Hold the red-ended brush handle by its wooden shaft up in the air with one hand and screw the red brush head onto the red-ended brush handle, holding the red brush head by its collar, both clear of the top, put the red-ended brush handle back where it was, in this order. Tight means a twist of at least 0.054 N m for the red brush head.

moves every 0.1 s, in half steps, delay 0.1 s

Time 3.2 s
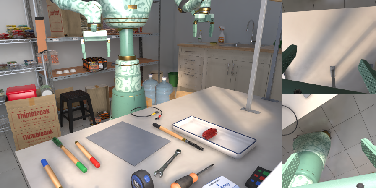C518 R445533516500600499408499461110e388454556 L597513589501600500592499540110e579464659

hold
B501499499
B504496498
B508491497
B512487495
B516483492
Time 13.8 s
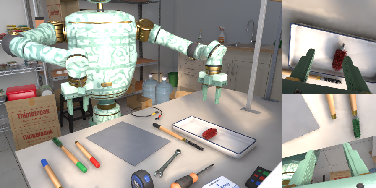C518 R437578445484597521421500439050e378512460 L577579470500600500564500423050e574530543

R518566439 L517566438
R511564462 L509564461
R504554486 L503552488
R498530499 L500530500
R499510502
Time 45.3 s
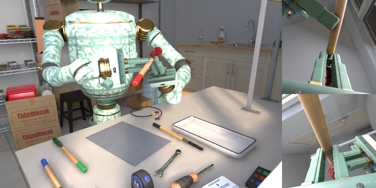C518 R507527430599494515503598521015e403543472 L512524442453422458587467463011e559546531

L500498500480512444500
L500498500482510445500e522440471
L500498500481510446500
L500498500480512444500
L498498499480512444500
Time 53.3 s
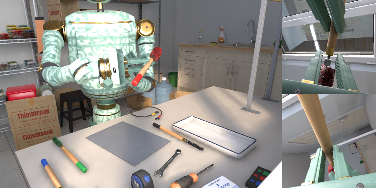C518 R507527430599494516502598521015e403542472 L510525443563463432553585502024e508575538

hold
hold
L502498501500500500485
hold
hold
L499498502498500499497
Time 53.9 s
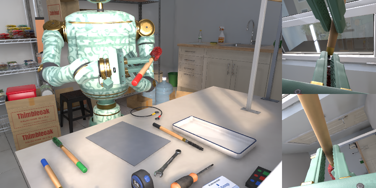C518 R507527430599494516502598521015e403542472 L510524443563463432553585502008e508575538

hold
L502498501500500500509
hold
hold
hold
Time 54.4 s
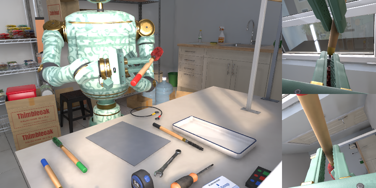C518 R507527430599494516502598521015e403542472 L510524443563462432553585501008e508575538

hold
hold
L499500502500500500516
hold
hold
L500498500
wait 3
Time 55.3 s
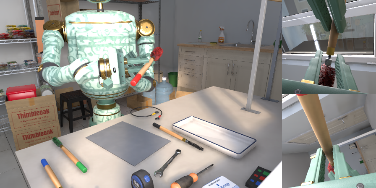C518 R507527430599494516502598521015e403542472 L510524443563462432553585502024e508575538

L502498501500502500500
L502498501500504500485
hold
hold
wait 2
L502498501
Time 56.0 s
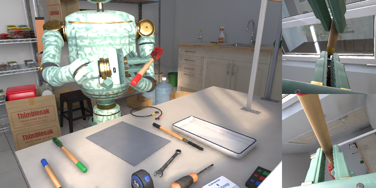C518 R507527430599494516502598521015e403542472 L511524443561463431553585501008e509575539

hold
hold
hold
L500498500500500500516
hold
hold
L499500502
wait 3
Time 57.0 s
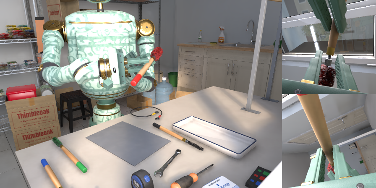C518 R507527430599494516502598521015e403542472 L511524443561463431553585501024e509575538

hold
hold
L502500501
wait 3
L499498502
L499498502498500499485
L499498502
hold
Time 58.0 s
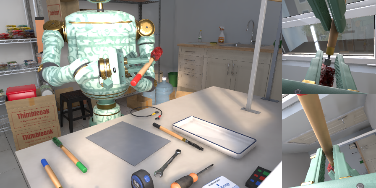C518 R507527430599494516502598521015e403542472 L511524443561462431553585500008e510575538

L499498502500500500497
hold
L502498501500500500508
hold
hold
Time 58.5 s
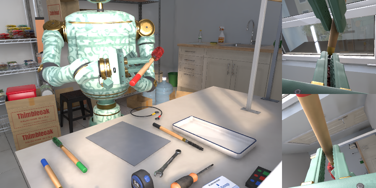C518 R507527430599494516502598521015e403542472 L511524443561462431553585500007e510575539

hold
hold
L499498502500500500517
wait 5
L501500498500502500500
L503500499500504500484
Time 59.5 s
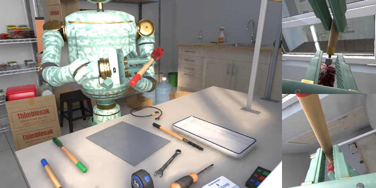C518 R507527430599494516502598521015e403542472 L511524443561462431553585500024e510575539

L502498501500504500500
hold
hold
hold
hold
L500498500500500500517
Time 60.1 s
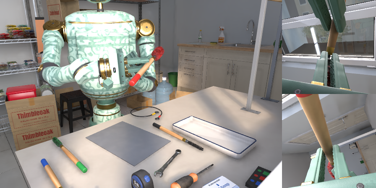C518 R507527430599494516502598521015e403542472 L511524443560462429553585499007e511575539

hold
hold
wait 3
L504498500500502500500
L509498501e520498498
L507498500e515498498
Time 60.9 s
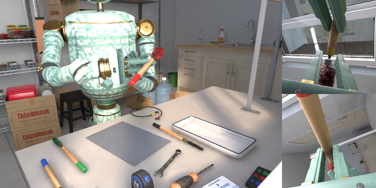C518 R507527430599494516502598521015e403542472 L511524443559462429553585499024e512575539

hold
hold
L499500502500500500485
hold
hold
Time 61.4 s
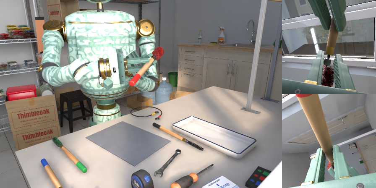C518 R507527430599495516502598521015e403542472 L512524443559462429553585499011e514574538

L499498502500500500497
L499498502500500500497
L499500502500500500497
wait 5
L502498501496504488500
L502498501489506475500
L502498501484508460500
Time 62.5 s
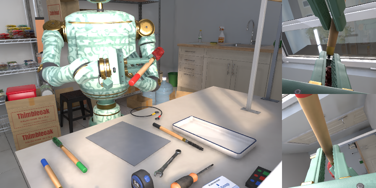C518 R507527430599495516502598521015e403542472 L512524443555457429558581496011e516574539

L502498501481510451500
L502498501479512445500
L502496501479512445500
L500496500479512445500
L499498502479512445500
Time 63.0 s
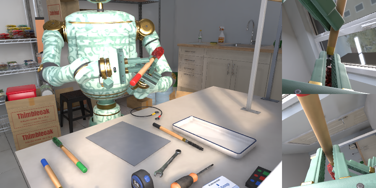C518 R508527430599495515502598521015e403542472 L512524442520426436587544477011e537568540

L499498502479512443500
L499496502477510444500e557446479
L499496502479508445500
L496498502479506445500
L496498502482506445500
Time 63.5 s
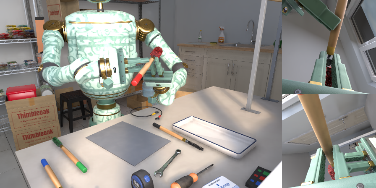C518 R507527430599494515503598521015e403542472 L512524442471417452593489464011e553555535

L496498502482506445500
L496498502482506445500
L496498502482506445500
L496498502483506443500
L496498502485506444500
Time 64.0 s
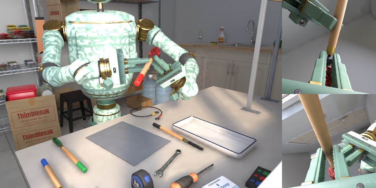C518 R507527430599494516503598521015e403543472 L511524443429438467571438466011e562542530

L496498502485506444500
L497498501485506444500
L497498501485506444500
L497498501487506443500e520432491
L496500502488506442500
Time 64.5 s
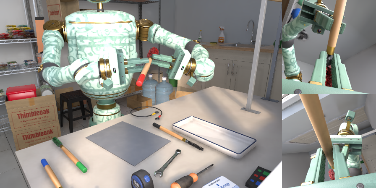C518 R507527430599494516503598521015e403543472 L510524443405480478526407474011e568526527

L496500502488506442500
L496498502490506443500
L497498501490506443500
L497500501490506443500
L497500501490506443500
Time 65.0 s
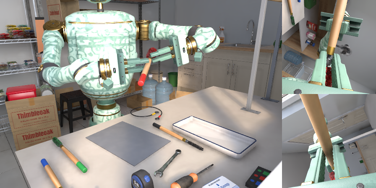C518 R507527430599494516503598520015e403543472 L509524443406531483472405484011e571508524

L496498500491506441500
L496498500491506441500
L495498501493506442500
L497500501494506440500e473426483
L497500501494508440500
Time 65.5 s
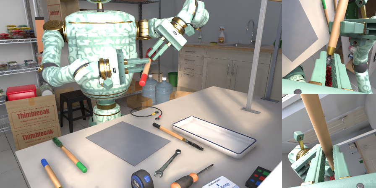C518 R507527430599494516502598520015e403543472 L509523443435574484426433493011e568491521

L497498501496510441500
L497500501496512441500
L497500501496514441500
L495498501496514441500
L495498501496512441500
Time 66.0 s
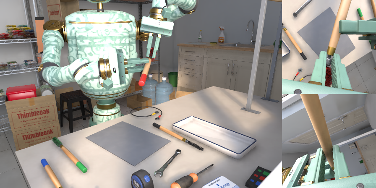C518 R507527430599494516502598521015e403542472 L508523443483597484401483505011e556472515

L496500502495512443500
L496500502495512443500
L496500502497512442500
L495500501497512442500
L495500501496512441500
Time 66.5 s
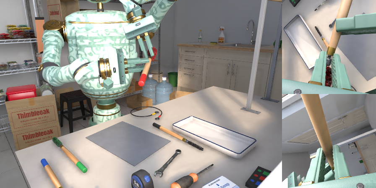C518 R507527430599494516502598520015e403542472 L508523443534591478409538515011e537459509

L496500502495512443500
L496500502497510454500
L496500502498506468513
L496500502498504485500
hold
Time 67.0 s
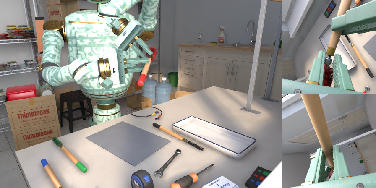C518 R507527430599494516502598521015e403542472 L507524443567569471434573520023e516454506

hold
hold
hold
hold
L502500497504504521500
L504500493506506544500
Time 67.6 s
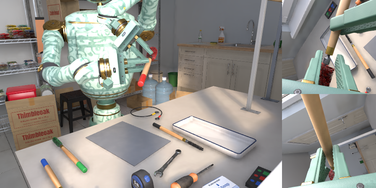C518 R507527430599494516502598521015e403542472 L506524443565570470433571521023e515454506

L508500495509498571500
L505500499514486590500
L504498500516480598500
L504498500516478601500
L504500500515478603500
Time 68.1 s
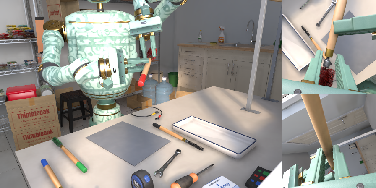C518 R507527430599495516502598521015e403542472 L508523442502598482402506517023e544463511

L504502500515478603500
L504502500516478601500
L503502499516478601500
L502502501515478603500e546610532
L502502501515478603500
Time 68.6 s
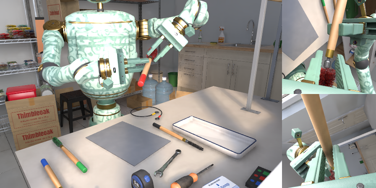C518 R507527430599495516502598521015e403542472 L509523441424563488437423493023e565490518

L501502503516478601500
L499504502516476601500
L499502502515476603500
L499502502515476603500
L497502501515476603500
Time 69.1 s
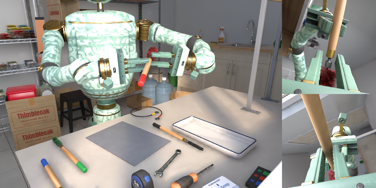C518 R507527430599495516502598521015e403542472 L509524442406480473526407476023e570521527

L496502502517478604500e456614530
L498500503518478602500
L497500501516476601500
L497500501515476603500
L497500501517476604500
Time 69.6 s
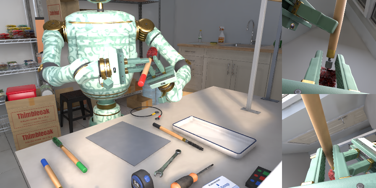C518 R507527430599495516502598521015e403542472 L509524442464421450593471479023e557551535

L499500502518478602500
L499500502518478602500e349572510
L498500503518478602500
L498500503517478599500
L500500504514482581500
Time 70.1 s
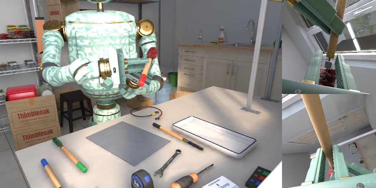C518 R507527430599494516502598521015e403542472 L509524442548436440580561500023e520573538

L500498504512488558500
L500500504506494532500
hold
hold
hold
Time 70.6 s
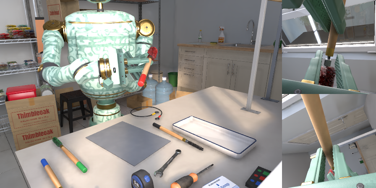C518 R507527430599494516502598521015e403542472 L509524443571462441553584510023e495574537

hold
hold
L500496500
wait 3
L501498503499500502500
L502498504499500502485
L502500504
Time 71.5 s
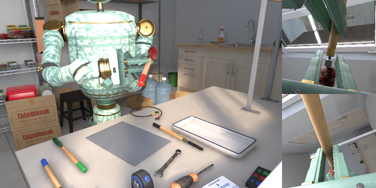C518 R507527430599494516502598521015e403542472 L509524443571462441552585509023e495573537

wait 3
L499498502500500500497
L499498502500500500497
L499498502500500500497
hold
L500498500499502497500
L502498501498504487500
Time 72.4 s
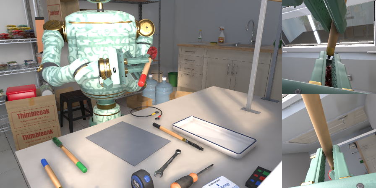C518 R507527430599494516502598521015e403542472 L509524443571462441552585509011e495574537

L502498501495506474500
L502498501492508460500e583506506
L502498501490510447500
L502496501490512443500
L502496501488512442500
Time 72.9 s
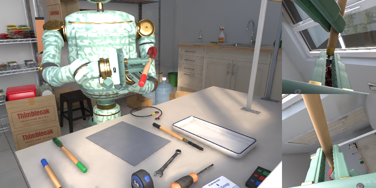C518 R507527430599494515502598521015e403542472 L509524443549438439578562500011e512575539

L502496501488512442500
L500496500488512442500
L500496500488512442500
L499496502488512442500
L499496502488512442500
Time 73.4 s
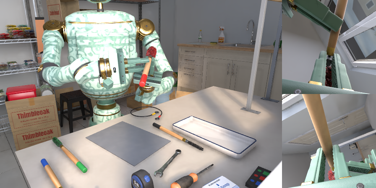C518 R507527430599494515503598521015e403543472 L509524443501418443598511485011e538567539

L500496500488512442500e574440486
L500498500490510443500
L499498502490510443500
L499498502490512443500
L499498502490512443500
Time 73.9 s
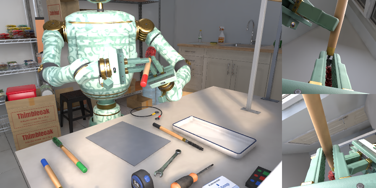C518 R507527430599494515503598521015e403543472 L509524443447429454584452476011e560549536

L500498500490512443500
L500498500490512443500
L499498502490512443500
L499498502490512443500e527426482
L500498500491512441500
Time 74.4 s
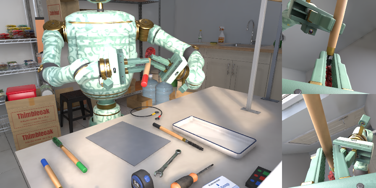C518 R507527430599494515503598521015e403543472 L509524443415461466549416475011e568534532

L500498500491512441500
L500498500490510443500
L500500500490510443500
L500500500493512442500
L500498500493512442500
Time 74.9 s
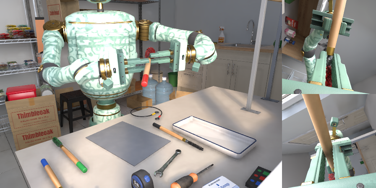C518 R507527430599494515503598521015e403543472 L509524443403510477494402480011e572515527

L500498500491510441500
L500498500491510441500
L500498500493512442500
L498498499493512442500
L496500500491512441500e473426479
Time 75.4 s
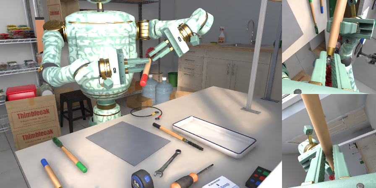C518 R507527430599494515503598521015e403543472 L509523442421559484442419490011e569497522

L496500500491512441500
L497498501491512441500
L497500501493512442500
L496500500493512442500
L493500500493514442500
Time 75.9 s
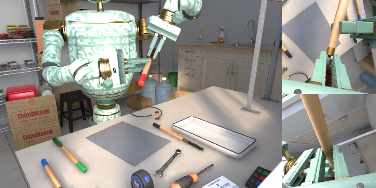C518 R507527430599494516503598521015e403542472 L509523442462591486408462503011e561478517

L493498500493514442500
L493500503493514442500
L493500503493514442500
L493502503493512442500
L492502502493512442500
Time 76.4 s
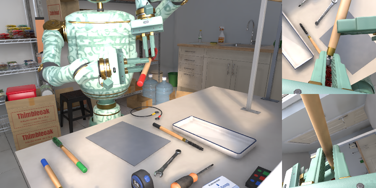C518 R507527430599494516502598521015e403542472 L508523442514597480403517515011e545463512

L492502502495514443500
L493502503496514441500
L493502503495512443500
L493502503496510453500
L493504503498508468513
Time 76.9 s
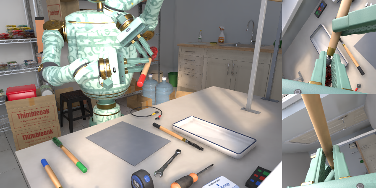C518 R507527430599494516502598521015e403542472 L507523442559575470427565522010e523454507

L496504502499506483500
L496502502
hold
hold
hold
hold
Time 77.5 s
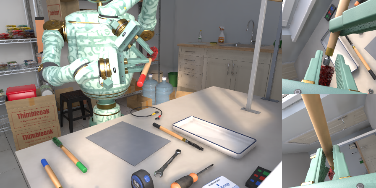C518 R507527430599494516502598521015e403542472 L507524442566568468436573523023e515453506

hold
hold
L501502503
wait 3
L501498498504502521500
L504498493508502545500
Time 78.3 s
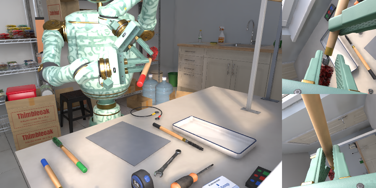C518 R507527430599494516502598521015e403542472 L507524443566568468436573523023e516453506

L508498495512494570500
L505498499515484591500
L504498500517480599500
L505498499518478602500
L504500500518478602500
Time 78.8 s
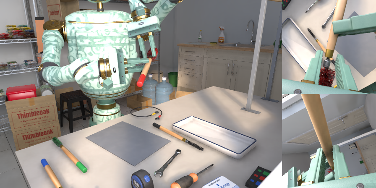C518 R507527430599495516502598521015e403542472 L508523441510598481403514521023e544463511

L504500500519478600500
L504502500517478599500
L503502502516478601500
L503504502518478602500
L502504501518478602500e532610529
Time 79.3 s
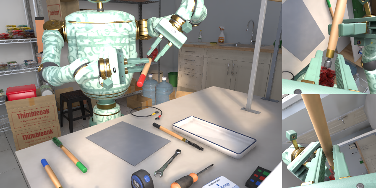C518 R507527430599495516502598521015e403542472 L509524441423563489437423495023e567496519

L499502502518478602500
L499502502518476602500
L499502502518476602500
L499502502518478602500
L496500502518478602500
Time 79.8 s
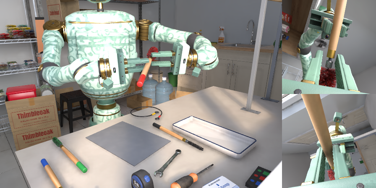C518 R507527430599495516502598521015e403542472 L510524441405480475526407475023e568526527

L496500502519476600500e463614531
L496500502519476600500
L497502501520478603500
L497500501520478603500e411608523
L499500502520476603500
